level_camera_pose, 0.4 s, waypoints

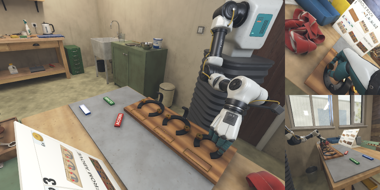R 300 391 323, 0 100 0, -63 0 -78, 10, tips 14 29 124, 15 63 125, 7 45 64, -10 43 56, -22 42 51. Base. Camera 447, 2 50 87, 100 -5 0
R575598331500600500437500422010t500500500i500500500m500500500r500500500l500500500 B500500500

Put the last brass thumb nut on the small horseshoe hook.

R575598331500600500437500422015t499496501i501504500m500500503r500500502l500500502
